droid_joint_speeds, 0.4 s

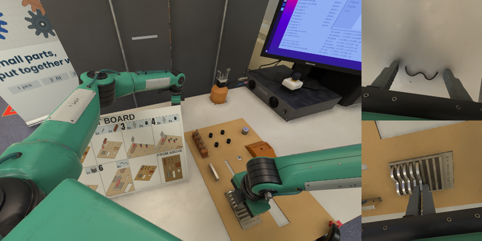R joints 102 22 -125 129 -103 59 155, 380 -68 820, 2 2 -100, -73 -68 -3, 4. L joints 83 34 -102 55 95 -74 -45, 752 346 795, 0 -1 -100, 91 41 -1, 83. Torso joints 592. Base. Camera 131 36 1387, 65 30 -70, 42 -91 0

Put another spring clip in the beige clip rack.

[-0.05, 0.02, 0.04, -0.01, -0.02, 0.05, -0.01, 1.00, -0.01, -0.01, 0.00, -0.02, 0.00, 0.01, -0.01, 0.24, 0.001, 0.000, 0.000, 0.000]
